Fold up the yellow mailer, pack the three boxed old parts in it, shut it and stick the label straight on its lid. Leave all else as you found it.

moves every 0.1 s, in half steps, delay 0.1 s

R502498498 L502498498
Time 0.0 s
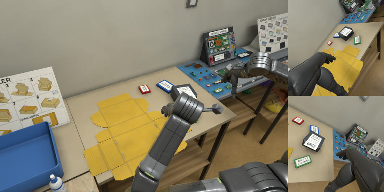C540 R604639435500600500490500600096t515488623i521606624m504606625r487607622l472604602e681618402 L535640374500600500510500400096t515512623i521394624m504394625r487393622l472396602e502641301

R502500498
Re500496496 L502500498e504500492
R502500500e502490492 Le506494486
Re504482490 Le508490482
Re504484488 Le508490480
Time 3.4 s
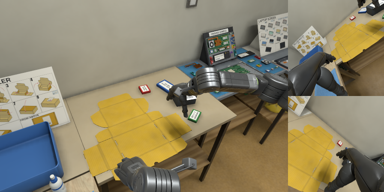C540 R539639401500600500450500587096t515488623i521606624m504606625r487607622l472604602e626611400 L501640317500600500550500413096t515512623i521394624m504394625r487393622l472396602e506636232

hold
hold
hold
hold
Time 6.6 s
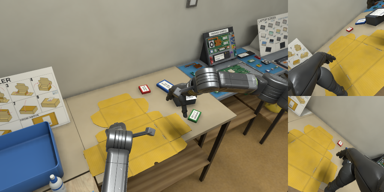C540 R538639401500600500450500587096t515488623i521606624m504606625r487607622l472604602e625611400 L484661369504599514531512406096t515512623i521394624m504394625r487393622l472396602e492627261

L478508508500498508500e496486508
L480506506500500506500e498490504
L484504504500500506500e498490506
L488500502e498490504
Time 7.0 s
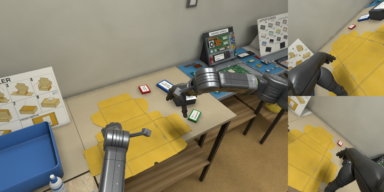C540 R538640401500600500450500587096t515488623i521606624m504606625r487607622l472604602e625611400 L478664371498599513531513406096t515512623i521394624m504394625r487393622l472396602e492623263

L494500500500500504500e498494502
L498500500e500500500
Le500498502
hold
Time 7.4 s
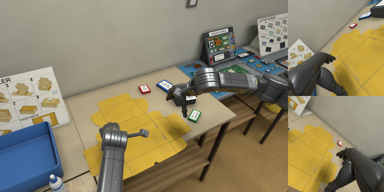C540 R538639401500600500450500587096t515488623i521606624m504606625r487607622l472604602e625611400 L476664371496599513531514406096t515512623i521394624m504394625r487393622l472396602e491622264

L502496498
hold
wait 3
L506494500
hold
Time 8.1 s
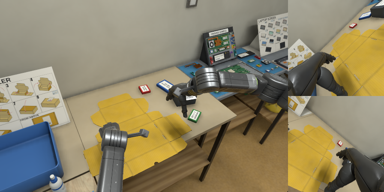C540 R538639401500600500450500587096t515488623i521606624m504606625r487607622l472604602e625611400 L476664371496599513531514406096t515512623i521394624m504394625r487393622l472396602e491622263

hold
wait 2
R504498498 L504498498
R506498498 L506498498 B501501500
R510498500 L508498498 B502503500
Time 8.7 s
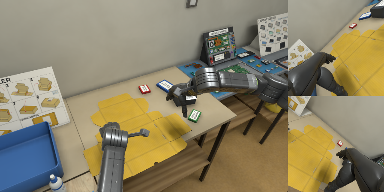C540 R538639401500600500450500587096t515488623i521606624m504606625r487607622l472604602e625611400 L476664371496599513531514406096t515512623i521394624m504394625r487393622l472396602e491622264

R512498500 L510498500 B502504500
R512498498 L512498498 B503504500
R516498498 L516496498 B503505500
R520498500 L520496500 B504506500
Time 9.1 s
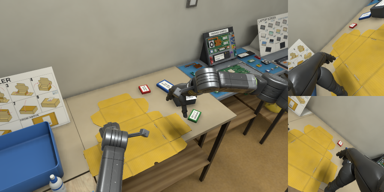C540 R538639401500600500450500587096t515488623i521606624m504606625r487607622l472604602e625611401 L476664371496599513531514406096t515512623i521394624m504394625r487393622l472396602e489622263

R520498498 L522496500 B504507500
R522496498 L522496498 B505508500
R524498498 L524498498 B506509500
R526498498 L526498498 B506510500
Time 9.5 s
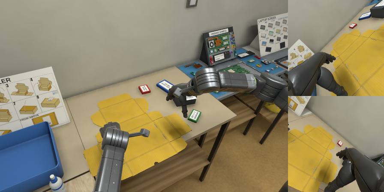C540 R539640401500600500450500587096t515488623i521606624m504606625r487607622l472604602e624612403 L477664371496599513531514406096t515512623i521394624m504394625r487393622l472396602e486622263

R528498498 L528498500 B506510500
R530496498 L530496498 B507511500
R532496498 L532496498 B507512500
R532498500 L532498498 B507512500
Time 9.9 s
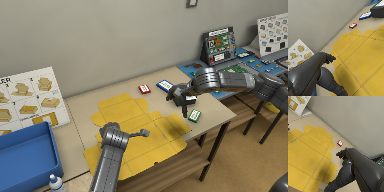C540 R539639401500600500450500587096t515488623i521606624m504606625r487607622l472604602e623613405 L476664371496599513531514406096t515512623i521394624m504394625r487393622l472396602e481622263

R532498498 L534498498 B508512500
R536498498 L536498498 B509513500
R536500498 L536498500 B508513500
R536498498 L536498498 B508514500
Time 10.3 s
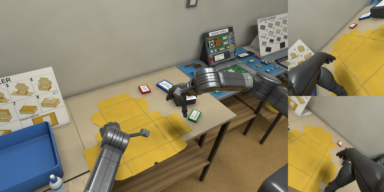C540 R538639401500600500450500587096t515488623i521606624m504606625r487607622l472604602e622614408 L476664371496599514531514406096t515512623i521394624m504394625r487393622l472396602e473623264

R538496496 L538496496 B509514500
R538498498 L536498496 B509514500
R538500500e532498510 L538498500 B509514500
R538498498 L538496500 B509515500
